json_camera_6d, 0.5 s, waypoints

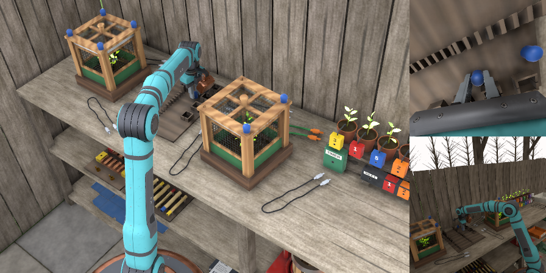R -43 -189 2272, 9 73 68, 71 -52 47, 24. Base. Camera 2298, -9 -72 -69
{"arm": {"position": [-0.043, -0.189, 2.272], "rotation": [-0.697, -0.444, 0.563, 0.712, -0.525, 0.467], "gripper": 0.024}, "base": [0.000, 0.000, 0.000]}

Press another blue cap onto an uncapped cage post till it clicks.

{"arm": {"position": [-0.057, -0.239, 2.140], "rotation": [-0.698, -0.446, 0.561, 0.711, -0.525, 0.467], "gripper": 0.009}, "base": [0.000, 0.000, 0.000]}
